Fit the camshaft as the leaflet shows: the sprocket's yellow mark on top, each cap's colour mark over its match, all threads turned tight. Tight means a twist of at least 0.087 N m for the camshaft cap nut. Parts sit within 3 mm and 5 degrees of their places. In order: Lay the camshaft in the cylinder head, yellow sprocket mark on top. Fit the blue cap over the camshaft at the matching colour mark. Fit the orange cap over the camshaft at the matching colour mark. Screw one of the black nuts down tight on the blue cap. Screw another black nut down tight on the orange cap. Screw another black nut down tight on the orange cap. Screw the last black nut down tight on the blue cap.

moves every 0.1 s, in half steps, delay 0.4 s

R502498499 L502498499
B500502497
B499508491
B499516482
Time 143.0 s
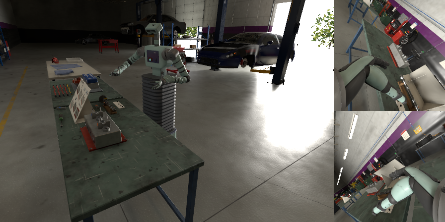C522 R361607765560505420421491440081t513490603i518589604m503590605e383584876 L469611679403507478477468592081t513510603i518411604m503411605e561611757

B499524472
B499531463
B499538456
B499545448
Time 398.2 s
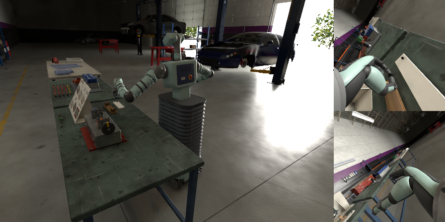C522 R518629782415505448448491585081t513490603i518589604m503590605e625596760 L381643675493600498560503420001t515472590i515453591m506463553e432612593

L486428410495492516500e533474454
L489432407497484516500e538486461
L490436402500478515500
L493442399503474516500
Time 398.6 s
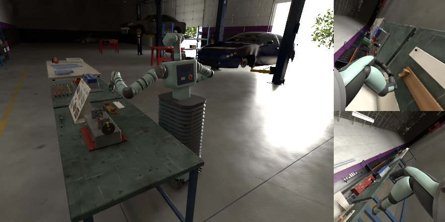C522 R518629782415505448448491585081t513490603i518589604m503590605e625596760 L376624658481598494560507420001t515472590i515453591m506463553e435601582

L498448396505472515500
L503454392506470513500
L506460387507466510500
L510466386511464507500e551518484
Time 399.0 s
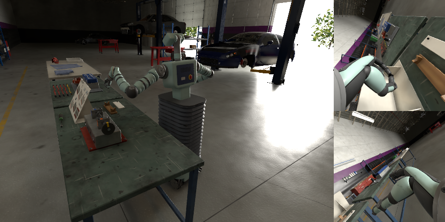C522 R518629782415505448448491585081t513490603i518589604m503590605e625596760 L373609638470595490566513426001t515472590i515453591m506463553e443598572

L514470386513464506500e551520488
L518478385514464504500e553516487
L522484384515462501500t501496499i501506497m500499499e551510488
L528492384516460499500e549508490
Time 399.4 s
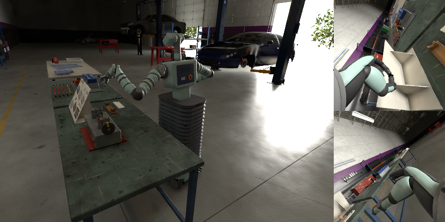C522 R518629782415505448448491585081t513490603i518589604m503590605e625596760 L373599615463592488579524443001t515472590i515453591m506463553e455600566

L532498385515460495500e548506491
L535504386515460493500
L537510387517458493500
L540518389516458491500
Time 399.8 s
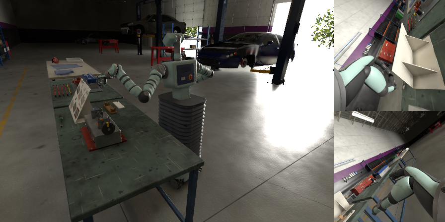C522 R518629782415505448448491585081t513490603i518589604m503590605e625596760 L376594590464592488590531469001t515472590i516453591m506462553e466603563

L543524392515458487500e536494493
L546528395514458485500e532494494
L547534399514460485500e532492494
L550540402512460484500e530494497
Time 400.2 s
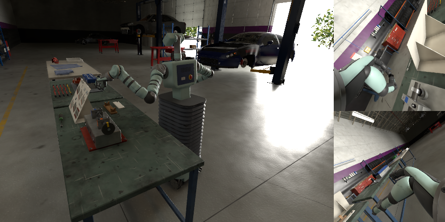C522 R518629782415505448448491585081t513490603i518589604m503590605e625596760 L384594566471595490596529501002t515472590i516454591m506462552e476603561

L553546403510460484500e527496498
L553554410509460482500e521500500
L550560419507464483500
L539556439505474488500
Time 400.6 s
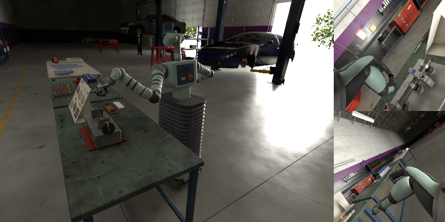C522 R518629782415505448448491585081t513490603i518589604m503590605e625596760 L394600544483598494593518532002t515472590i516454591m506462552e484601560

L529550459501486491500
L518534477500494494500
L506514494
hold
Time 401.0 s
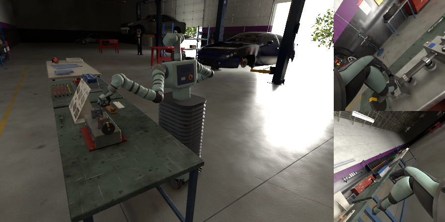C522 R518629782415505448448491585081t513490603i518589604m503590605e625596760 L406611524496600499582504558002t515472590i516454591m506462552e488601560

hold
L500498500
hold
hold
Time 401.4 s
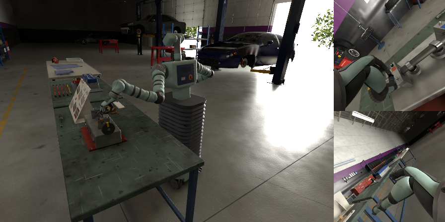C522 R518629782415505448448491585081t513490603i518589604m503590605e625596760 L410619518500600500578500563002t515472590i516454591m506462552e490603561

hold
hold
L501498502
hold
L501498502
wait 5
L499510498
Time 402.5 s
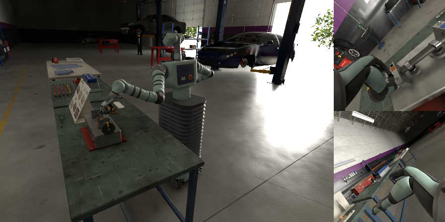C522 R518629782415505448448491585081t513490603i518589604m503590605e625596760 L410619519500600500578500563002t515472590i516454591m506462552e490603561

L499522496
L499520496
L499512498503498501500
L499504498
L499500498500500500500
L499498503
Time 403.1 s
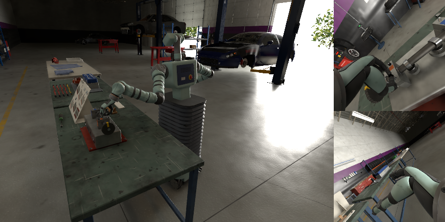C522 R518629782415505448448491585081t513490603i518589604m503590605e625596760 L410623518500600500578500563002t515472590i516454591m506462552e490605561

L499498504
L503500503
L504500501
L504498499
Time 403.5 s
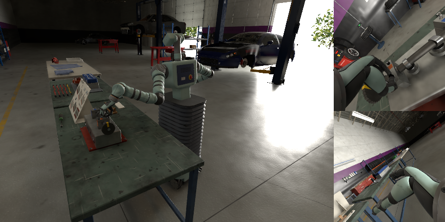C522 R518629782415505448448491585081t513490603i518589604m503590605e625596760 L409624518500600500577500563002t515472590i516454591m506462552e490606562

L501498497
L500500500
L497500503
L498500501
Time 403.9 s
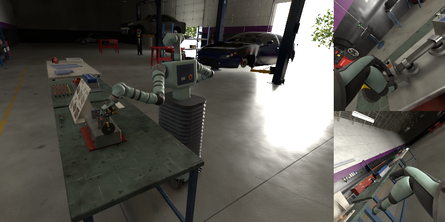C522 R518629782415505448448491585081t513490603i518589604m503590605e625596760 L410625518500600500577500563002t515472590i516454591m506462552e490606562

L501500497
hold
L500498500
hold
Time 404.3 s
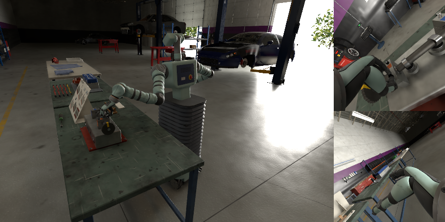C522 R518629782415505448448491585081t513490603i518589604m503590605e625596760 L410625518500600500577500563002t515472591i516454591m506462552e490606562

hold
L501498502t500497499i501502499
L503498501t500499500i500501500
L512498492t500501500i500499500
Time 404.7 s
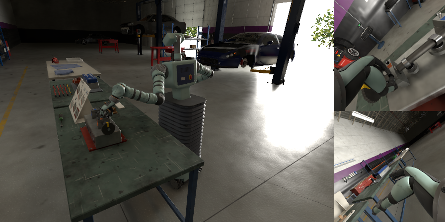C522 R518629782415505448448491585081t513490603i518589604m503590605e625596760 L410625518500600500577500563002t515472591i516454591m506462552e490606562

L519498488t500502500i500499500
L508496518500498500500t500503500i500498499e507512508
L489496550500496500500t500502500i499496500m500501503
L474496536500496500500t499500500i500498499m500501504
L473496500t500499500
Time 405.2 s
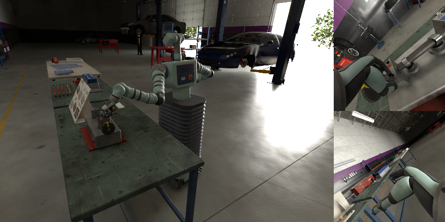C522 R518629782415505448448491585081t513490603i518589604m503590605e625596760 L411625518500600500577500563003t516472591i516452592m506462552e491606562

L492496461500496500500t500499500m500501503
L513498441m500501504
L526498464498496501500t499499500m500500504
L531500498498494501500t495495498
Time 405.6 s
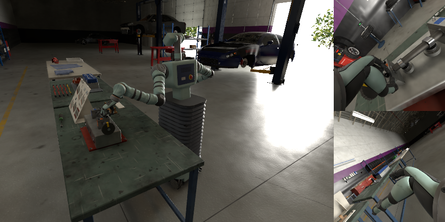C522 R518629781415505448448491585081t513490603i518589604m503590605e625596760 L409625522500600500576500565007t515475591i515447592m506463555e490608563

L508502537t496495498
L485500557500496500500t498498499m500500501
L473496534t499500500m500500502
L473496496502496499500
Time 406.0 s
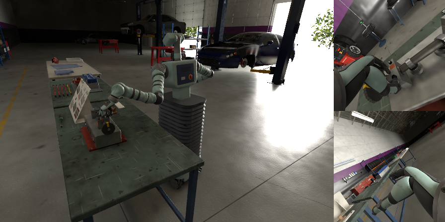C522 R518630783415505448448491585081t513490603i518589604m503590605e625596760 L410624516500600500574500567009t518477592i515448591m506464559e489606562

L495496458502496499500e477492495
L518498439500496500500
L529498467498496501500
L531502498497494499500t494495498
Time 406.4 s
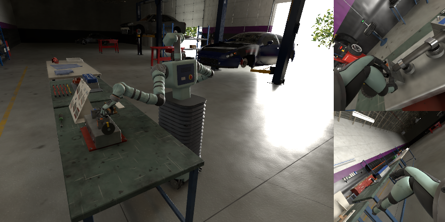C522 R518629782415506448448491585081t513490603i518589604m503590605e625596760 L409625522500600500572501570006t514473590i515447592m505463561e490608563

L510502530t494494498
L484500554502496499500t497498499
L472498532t498500500
L475496495500496500500i500504499
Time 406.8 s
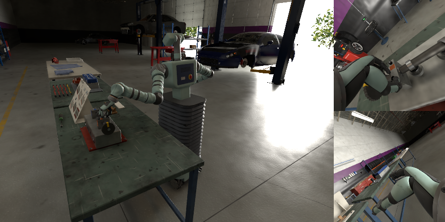C522 R518630783415505448448491585081t513490603i518589604m503590605e625596760 L410624516500600500570500572010t521478592i515448591m506463562e489606562

L497496459500496500500
L522498443500496500500
L532498469498496501500
L530500501498496501500t495494498e521514508
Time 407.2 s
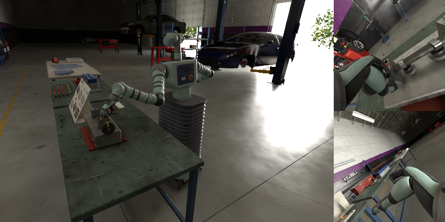C522 R518629781415506448448491585081t513490603i518589604m503590605e625596760 L409625522500600500567500574006t515473590i515447591m506463562e489608563

L501502537500496500500t498496498
L477498558500496500500t500499499
L470496531500496500500
L477496493502496499500
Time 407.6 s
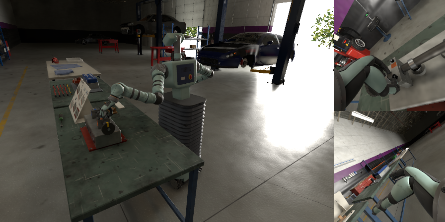C522 R518629783415505448448491585081t513490603i518589604m503590605e625596760 L411624516500600500565500576009t516477592i515448591m506463562e489606562

L501496458502496499500
L525498441500496500500t500500501
L532498469498496501500
L532502502497494499500t494496499
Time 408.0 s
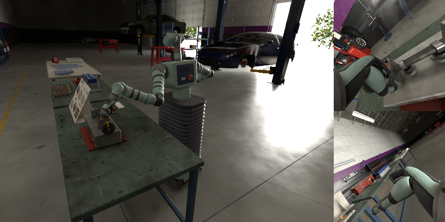C522 R518629782415506448448491585081t513490603i518589604m503590605e625596760 L408625522500600500562500578006t515473590i515447592m506463562e488608563

L507502534500496500500t494495498
L477500552502496499500t497498499
L467498527500496500500t499499500
L475498493500498500500
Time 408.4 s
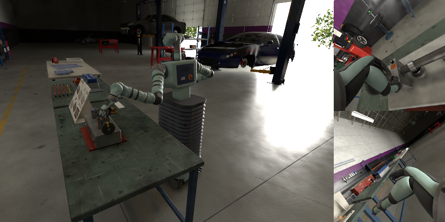C522 R518630783415505448448491585081t513490603i518589604m503590605e625596760 L410624516500600500560500580010t521478592i515448592m506463562e488606562

L502496460500496500500
L528496445
L535496472500496500500t499499499e518504503
L529500505500494500500
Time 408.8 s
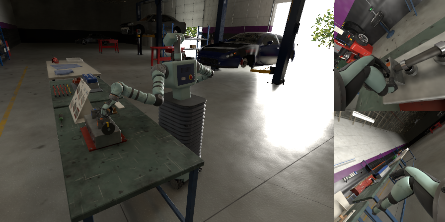C522 R518629781415505448447491585081t513490603i518589604m503590605e625596760 L408625522500600500557500582006t514473591i515446592m506463562e487608563

L497502537t497496498
L471498553500496500500t499499499
L467496527500496500500
L476496491500496500500
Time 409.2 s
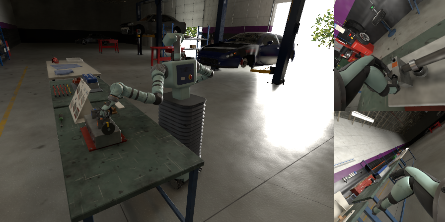C522 R518629783415505448448491585081t513490603i518589604m503590605e625596760 L411625516500600500555500584009t517477592i515448592m506463562e488607563

L507496458500496500500
L533496445500496500500
L538498473500496500500t499500500
L531502505499496498500t493496499
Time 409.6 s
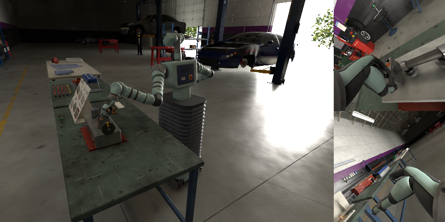C522 R518629782415506448448491585081t513490603i518589604m503590605e625596760 L408625522500600500552500586006t514473590i515447592m506463562e486609563

L502502533500496500500t492495498
L470500550500496500500t498498499
L464498524500496500500
L475498489500496500500
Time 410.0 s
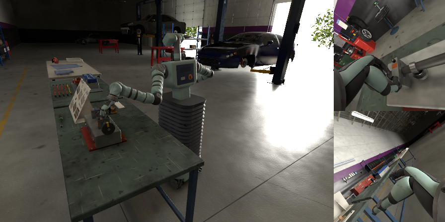C522 R518630783415505448448491585081t513490603i518589604m503590605e625596760 L411624517500600500549500587009t521477592i515448592m506463562e487607563

L508496460500496500500t500501501
L537496450500496500500
L541498476500496500500
L535500504500496500500t493496499
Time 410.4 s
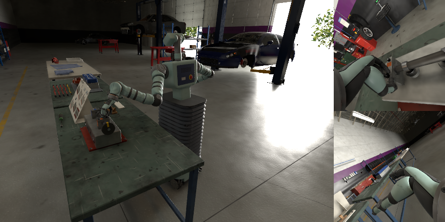C522 R518629781415505448447491585081t513490603i518589604m503590605e625596760 L408625522500600500546500589006t514473590i515446592m506463562e485608563

L517500507500498500500t494495498
Lt499498499
L499498503
Lt501500500
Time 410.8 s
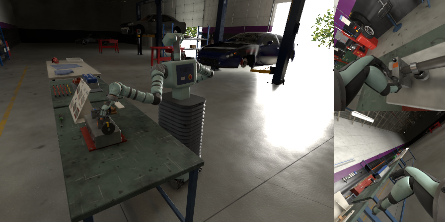C522 R518630783415505448448491585081t513490603i518589604m503590605e625596760 L411625517500600500543500590010t519478592i515448592m506463562e487607563

hold
hold
L479498528500498500500
L458498547500496500500e465514509
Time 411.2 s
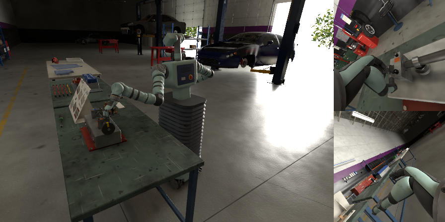C522 R518629782415505448448491585081t513490603i518589604m503590605e625596760 L414625517500600500542500591005t514473590i515448592m506463562e489608563

L462498520500496500500
L479498486500496500500
L514496458500496500500
L541496451501496502500
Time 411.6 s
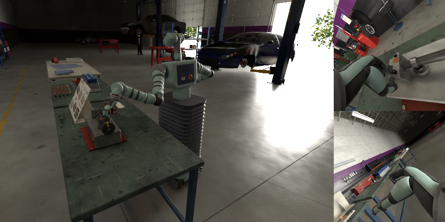C522 R518629782415505448448491585081t513490603i518589604m503590605e625596760 L412625520500600500542500591005t515473590i515447592m506463562e487608563

L539496479500496500500
L526500510500494500500t495495498
L490502535500496500500t496496498
L462500546500496500500t499499499
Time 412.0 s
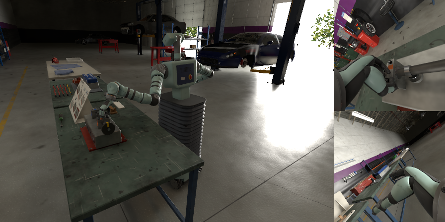C522 R518629782415505448448491585081t513490603i518589604m503590605e625596760 L408625518500600500539499592006t516474591i515448592m506463562e483607563

L462498520500496500500
L479496486500496500500
L514496460500496500500
L544496452500496500500
